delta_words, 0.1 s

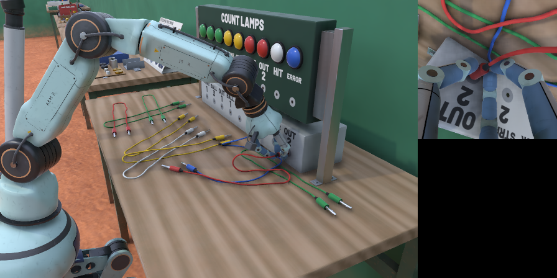R 170 429 801, 42 89 20, -50 5 86, 13, tips 0 -21 148, 12 6 149, -5 7 147. Base. Camera 473, -1 43 90, 100 3 0

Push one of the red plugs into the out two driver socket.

R left 11 near 6 tipaway 0 open 29t500489498i511506498m482508499 B500500500
